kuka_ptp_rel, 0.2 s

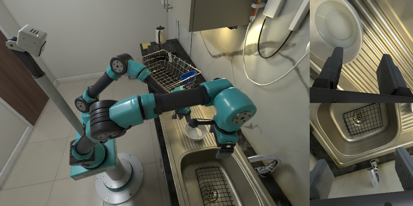R joints 4 27 59 -20 92 12, 626 -484 1242, 0 0 -100, 31 95 0, 94. L joints -33 53 85 -14 37 72, 667 -137 958, 17 -28 -95, -47 82 -32, 53. Camera 365 -696 1737, 14 70 -70, 96 -27 -8

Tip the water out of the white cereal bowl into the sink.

L: PTP_REL {A1 0.03, A2 0.01, A3 -0.06, A4 0.02, A5 0.03, A6 -0.05}
